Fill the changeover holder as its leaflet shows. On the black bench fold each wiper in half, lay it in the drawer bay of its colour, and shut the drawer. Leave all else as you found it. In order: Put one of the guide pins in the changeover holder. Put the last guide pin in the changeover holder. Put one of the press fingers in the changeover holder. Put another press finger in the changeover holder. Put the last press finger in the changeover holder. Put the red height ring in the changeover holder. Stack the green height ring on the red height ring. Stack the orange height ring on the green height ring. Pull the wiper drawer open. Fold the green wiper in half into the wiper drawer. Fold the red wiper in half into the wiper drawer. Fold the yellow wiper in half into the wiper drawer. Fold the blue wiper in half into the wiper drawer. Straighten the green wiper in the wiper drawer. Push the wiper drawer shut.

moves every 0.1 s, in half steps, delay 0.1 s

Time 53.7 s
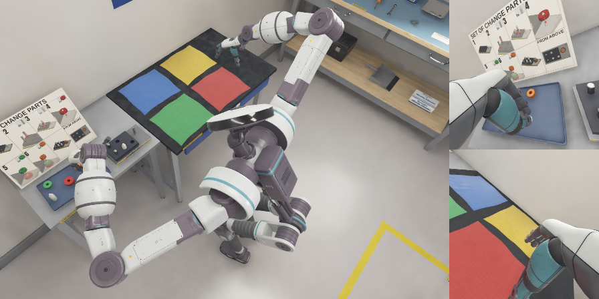C557 R524799604499600500413499549119t521486652i530630654m506630655e619685528 L360811418500600500596500472003t522457653i530440653m505426655e417780302

L513450517e487480517
L525468531e483488527
L534484542498500502500e481496533
L540494550
L544498554496500500500
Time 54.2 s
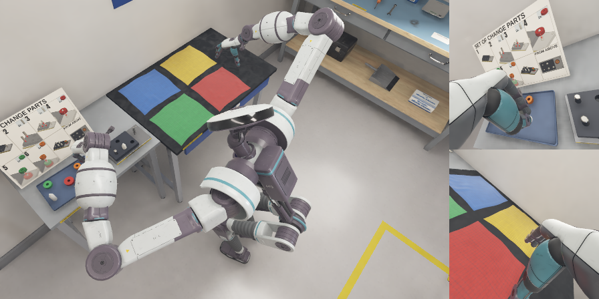C557 R524799604499600500413499549119t521486652i530630654m506630655e619685528 L366801425499600499596500472003t522456653i530440653m505426655e414777307

L546502556
L546500556498500500500t499485495i500504499m501513494
L544500556498500502500e478498551
L544500554
L546500554498500500500
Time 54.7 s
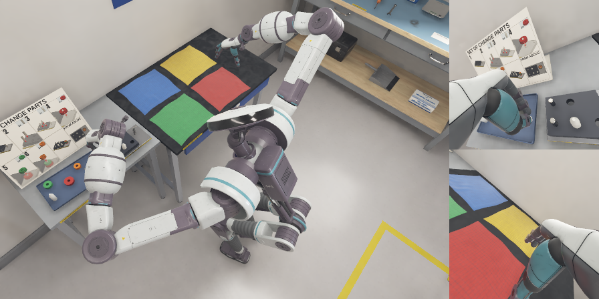C557 R524799604499600500413499549119t521486652i530630654m506630655e619684528 L377801439499600497596501472003t522456653i530440653m505426655e408778321

L546500556498500500500
L544500556
L544500556498500500500e481496561
L546500554496500500500e483492567
L546500554e485490567
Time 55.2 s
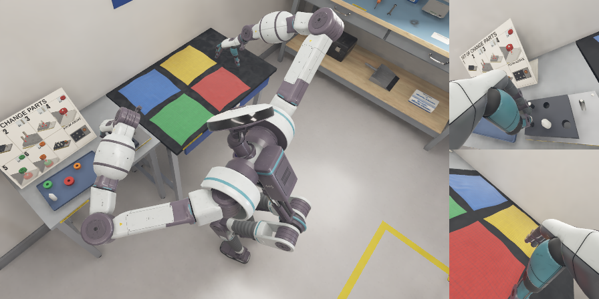C557 R524799604499600500413499549119t521486652i530630654m506630655e619684528 L389801453498600496596500472003t522456653i530440653m505426655e403778336

L546500556e487472561
L544504554498500500500t498485495i499502499m501514493e490450556
L536512544e492450540
L527526533e495480528
L515538519500500500500e497508516
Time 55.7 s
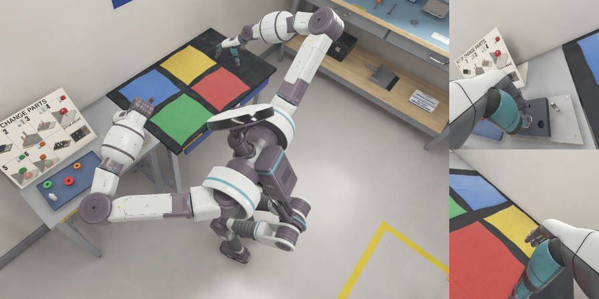C557 R524799604499600500413499549119t521486652i530630654m506630655e619684528 L400803466498600493596500473003t522456653i529440653m504427655e400769351

L504544506e500520504
L500538500
L500528500
L500512500
hold
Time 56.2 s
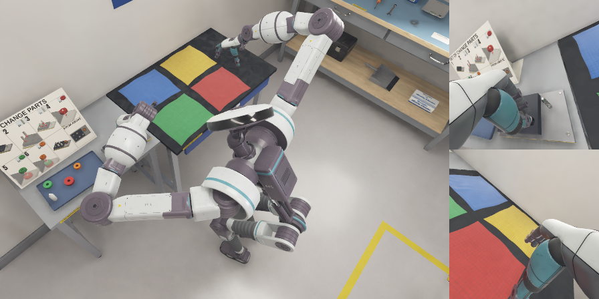C557 R524799604499600500413499549119t521486652i530630654m506630655e619685528 L401812468498600493596500473003t522456653i529440653m504427655e399773354

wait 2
L500502500t497485495m502514493
L500506500502500500500
L498506498
L498506498502500500500
L498506498502500500500
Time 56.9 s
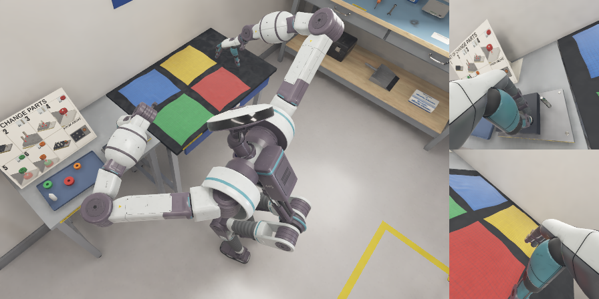C557 R524799604499600500413499549119t521486652i530630654m506630655e619685528 L401813468498600494596501473003t522456653i529440653m505427655e399774353

L500508500
L500510500
L502510500
L500510500
L500510500
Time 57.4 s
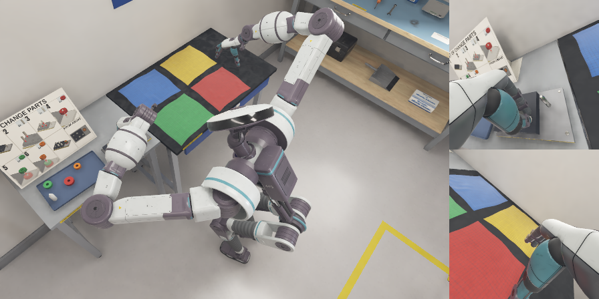C557 R524799604499600500413499549119t521486652i530630654m506630655e619685528 L401815468498600495596501473003t522456653i529440653m505427655e400775352

L500510500
L500510500
L500508500
L500508500
L500508500
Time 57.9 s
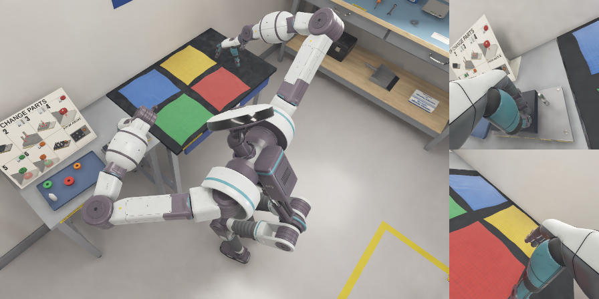C557 R524799604499600500413499549119t521486652i530630654m506630655e619685528 L401818468498600495596501473003t522456653i529440653m505427655e400777352

L500510500
L500510500
L500510500
L500508500t496485495i500502499e500496498
hold
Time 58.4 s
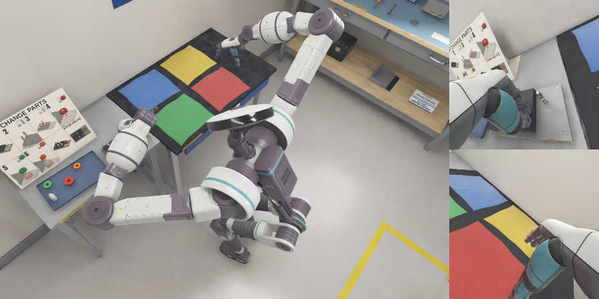C557 R524799604499600500413499549119t521486652i530630654m506630655e619685528 L401820468498600495596501473003t522456653i529440653m505427655e400778351

Lm502513494
hold
hold
L500500500
hold
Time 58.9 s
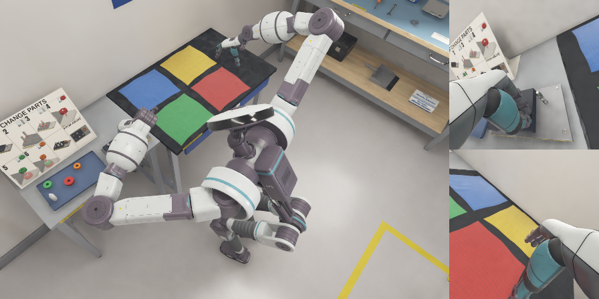C557 R524799604499600500413499549119t521486652i530630654m506630655e619684528 L401820468498600495596501473003t521457653i529440653m506426655e400777351

hold
hold
L500502500t498491498i500501500m501508497
Lt500498500i500501500m500502500
Lt500501500i500499500m500499500
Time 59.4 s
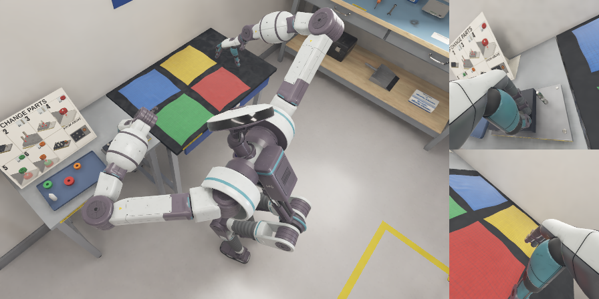C557 R524799604499600500413499549119t521486652i530630654m506630655e619684528 L401820468498600495596501473004t521457653i529440653m506426655e400777351

hold
Lt500501499i500498500m500499499
Li500498500
Lt500504500i500494501m500496500
Lt500508500i500484501m500493499
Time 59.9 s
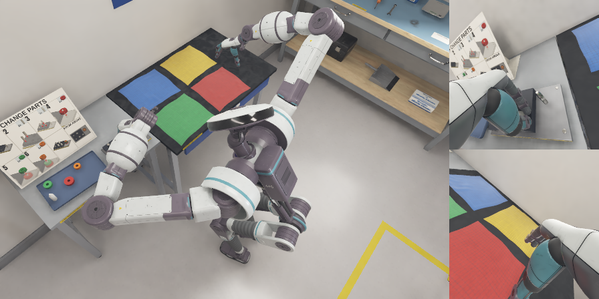C557 R524799604499600500413499549119t521486652i530630654m506630655e619684528 L401821468498600495596501473008t521459653i529439653m505423655e400777351

Li500480501m500494499
Lt500503501i500485501m500499500
Lt500499500i500494501m500502500
Lt500497500
hold
